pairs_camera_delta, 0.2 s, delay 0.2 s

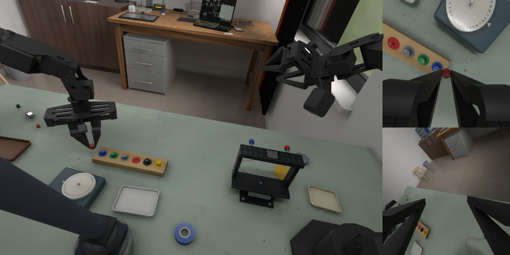R 206 -135 543, -59 -1 81, 78 27 57, 66. L -260 39 561, -6 78 63, -96 13 -26, 13. Camera 467, 9 -78 -62

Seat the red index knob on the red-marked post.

R: position x=+0 y=+0 z=+0 rotation rx=-0.1 ry=+0.0 rz=+0.0 | L: position x=+67 y=+4 z=-2 rotation rx=-3.4 ry=+32.2 rz=+27.0 grip=-4
